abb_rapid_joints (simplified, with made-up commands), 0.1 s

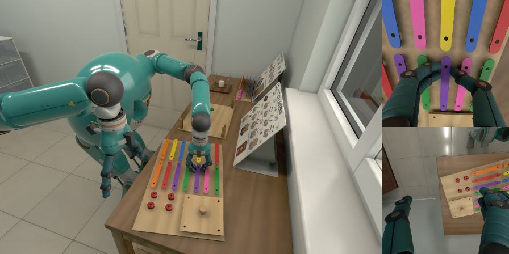R joints 116 122 -67 111 113 -104 -70, 365 -471 251, 0 0 -100, 0 100 0, 126, tips 0 -75 146, 12 74 147, -12 74 147. L joints 129 6 -96 54 -72 75 85, 498 -183 23, 0 0 -100, 98 22 0, 14, tips 0 16 146, 12 -15 146, -12 -15 146. Torso joints 344. Base. Camera 648 -786 666, -25 78 -57, 95 32 3
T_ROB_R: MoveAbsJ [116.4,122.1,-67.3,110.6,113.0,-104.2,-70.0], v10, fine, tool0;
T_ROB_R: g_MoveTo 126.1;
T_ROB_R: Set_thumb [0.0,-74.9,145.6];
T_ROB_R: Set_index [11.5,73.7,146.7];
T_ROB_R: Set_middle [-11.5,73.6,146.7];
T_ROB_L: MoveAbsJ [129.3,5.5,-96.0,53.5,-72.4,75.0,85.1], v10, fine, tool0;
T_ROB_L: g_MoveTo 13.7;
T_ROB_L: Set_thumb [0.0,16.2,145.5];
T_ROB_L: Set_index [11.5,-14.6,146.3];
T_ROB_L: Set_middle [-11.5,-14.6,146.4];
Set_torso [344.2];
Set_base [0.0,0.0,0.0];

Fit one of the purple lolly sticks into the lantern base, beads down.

T_ROB_L: MoveAbsJ [129.4,5.5,-95.9,53.6,-72.3,75.2,85.1], v20, fine, tool0;
T_ROB_L: g_MoveTo 0.2;
T_ROB_L: Set_thumb [0.0,7.0,142.3];
T_ROB_L: Set_index [11.5,-8.1,144.1];
T_ROB_L: Set_middle [-11.5,-7.6,144.4];
